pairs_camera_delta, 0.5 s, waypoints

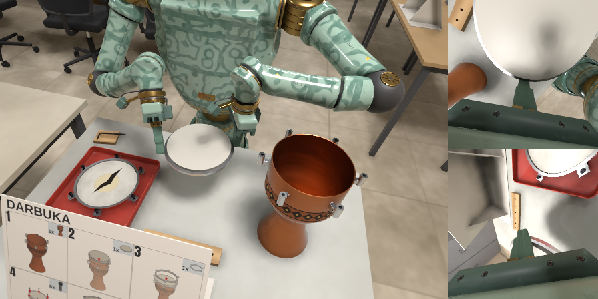R -172 -1 748, 12 98 13, -12 -12 99, 0. L 34 -22 787, -12 69 72, -19 -72 66, 0. Base. Camera 732, 5 -69 -72

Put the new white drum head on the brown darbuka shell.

R: position x=+7 y=-45 z=-98 rotation rx=+0.6 ry=-1.4 rz=-3.7 | L: position x=-6 y=-46 z=-95 rotation rx=+0.0 ry=-2.3 rz=-1.0 | base forward=+0 left=+0 turn_left=+0.0
